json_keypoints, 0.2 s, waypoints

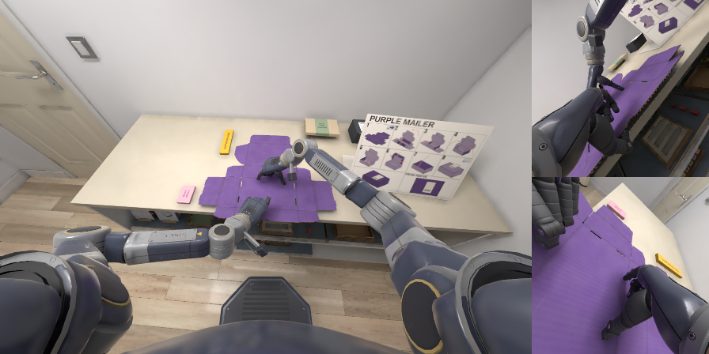R 549 -21 14, 1 -1 -100, 21 98 -1, 72, tips 15 -13 123, 13 105 123, 6 44 75, -10 40 66, -21 39 60. L 387 11 34, 32 -19 -93, -80 47 -37, 20, tips 18 -22 108, 17 -70 108, 6 -44 75, -10 -40 66, -22 -40 59. Base. Head 0 54. Camera 99 1 654, 59 0 -81, 0 -100 0
{"right": {"points": [548.0, -20.2, 133.9, 539.4, -66.4, 14.2, 558.7, 24.1, 13.7], "thumb": [14.5, -13.2, 122.6], "index": [13.2, 104.8, 123.4], "middle": [6.0, 43.7, 74.5], "ring": [-9.9, 40.4, 66.2], "little": [-21.2, 38.9, 59.6]}, "left": {"points": [348.5, 33.2, 145.7, 370.9, 20.4, 26.8, 403.3, 1.4, 41.8], "thumb": [18.2, -21.6, 107.6], "index": [16.9, -70.3, 107.6], "middle": [6.1, -43.6, 74.5], "ring": [-9.8, -40.3, 66.0], "little": [-21.5, -39.6, 59.4]}, "base": [0.0, 0.0, 0.000], "head": [0.000, 0.941]}

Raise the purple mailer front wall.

{"right": {"points": [546.2, -23.8, 113.3, 537.9, -61.5, -6.7, 553.8, 14.2, -6.6], "thumb": [16.2, 11.6, 127.6], "index": [14.4, 91.5, 127.5], "middle": [5.8, 43.3, 74.9], "ring": [-10.0, 40.6, 66.1], "little": [-20.8, 38.2, 60.2]}, "left": {"points": [378.6, 35.8, 163.5, 397.7, 26.9, 43.9, 429.5, 11.0, 56.1], "thumb": [16.2, -24.6, 105.6], "index": [16.8, -69.8, 107.8], "middle": [6.5, -43.6, 74.4], "ring": [-10.7, -39.9, 66.2], "little": [-21.2, -39.8, 59.7]}, "base": [0.1, 0.0, 0.000], "head": [0.001, 0.939]}
